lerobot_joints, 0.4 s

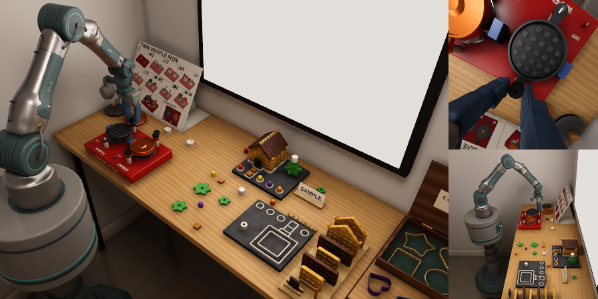R joints -26 41 102 -1 37 8, 529 240 102, 0 -1 -100, -31 95 -1, 26. Torso joints 271. Base. Camera -185 -1105 1139, 53 56 -63, 73 -68 0
{"j1.pos": -25.9, "j2.pos": 40.8, "j3.pos": 102.3, "j4.pos": -0.7, "j5.pos": 37.1, "j6.pos": 8.3, "grip.pos": 29, "t1.pos": 270.7, "forward.pos": 0.0, "left.pos": 0.0, "turn_left.pos": 0.0}

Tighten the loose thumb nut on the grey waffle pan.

{"j1.pos": -25.3, "j2.pos": 41.4, "j3.pos": 101.2, "j4.pos": 0.1, "j5.pos": 37.6, "j6.pos": 31.9, "grip.pos": 12, "t1.pos": 270.6, "forward.pos": 0.0, "left.pos": 0.0, "turn_left.pos": 0.0}
